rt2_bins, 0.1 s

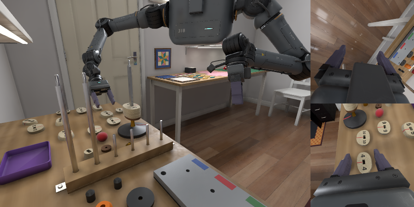R 408 -342 66, 33 67 -67, 90 -44 0, 65. L 329 224 123, 31 18 -93, 95 -10 30, 94. Base. Camera 962 201 297, -85 -42 -31, -44 90 -2

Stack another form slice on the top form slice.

0 128 128 117 128 128 128 78 128 128 128 128 128 128 0 128 128 128
